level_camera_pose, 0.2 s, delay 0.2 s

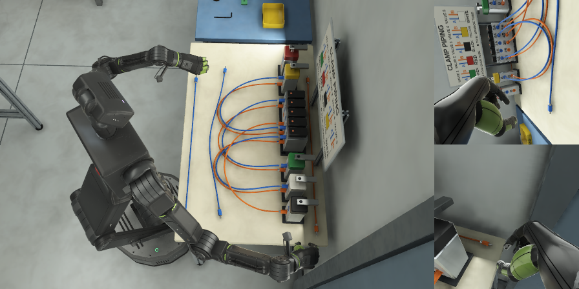R 306 1489 272, 7 85 52, 100 -4 -8, 14, tips 15 26 124, 15 67 125, 7 43 74, -10 41 66, -21 39 60. L -80 1419 1035, 47 62 63, -80 -1 60, 13, tips 15 -27 124, 15 -67 125, 6 -43 74, -9 -40 66, -22 -39 59. Base. Camera 1607, -1 91 42, 100 1 0
R576872318507585552600496492014t500500500i500500500m500500500r500500500l500500500 L480855509547562563420499560013t500500500i500500500m500500500r500500500l500500500 B500500500

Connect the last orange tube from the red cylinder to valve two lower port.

R576872319507585551600496492014t501500500l500500499 L480855509547562563420499560014m500500499r500501499 B498489517
